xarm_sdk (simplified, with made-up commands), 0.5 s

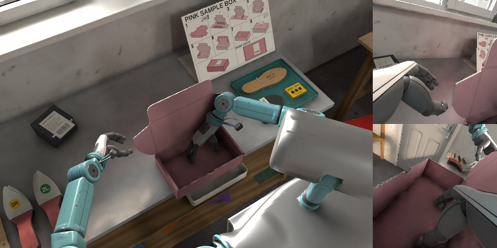R 487 -39 798, -24 5 -97, 7 100 4, 86, tips 18 -4 124, 21 101 126, 5 92 124. L 589 214 934, -1 -75 -66, -100 -1 4, 40, tips 16 -19 124, 21 -74 125, 4 -75 125. Base. Camera -29 344 1931, 49 -29 -82, -51 -86 0
right.set_servo_cartesian([487.0, -39.4, 797.7, 177.7, -13.9, 176.5])
right.set_gripper_position(761)
right.move_thumb(17.9, -4.3, 124.3)
right.move_index(20.9, 100.9, 125.6)
right.move_middle(4.7, 92.4, 124.2)
left.set_servo_cartesian([589.1, 213.7, 933.8, 176.7, -48.9, -86.7])
left.set_gripper_position(355)
left.move_thumb(15.5, -19.2, 124.1)
left.move_index(20.9, -74.3, 125.2)
left.move_middle(3.8, -74.5, 125.0)
base.move(0.0, 0.0, 0.0)

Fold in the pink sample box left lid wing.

right.set_servo_cartesian([485.5, -41.6, 787.8, 177.7, -14.2, 176.4])
right.set_gripper_position(760)
right.move_thumb(15.2, -2.5, 124.5)
right.move_index(20.9, 100.3, 126.0)
right.move_middle(3.9, 96.3, 125.0)
left.set_servo_cartesian([584.6, 175.8, 921.7, 157.9, -46.6, -72.9])
left.set_gripper_position(353)
left.move_thumb(15.7, -18.8, 124.2)
left.move_index(21.0, -74.3, 124.8)
left.move_middle(3.8, -74.3, 125.0)
base.move(-0.1, 0.0, 0.0)
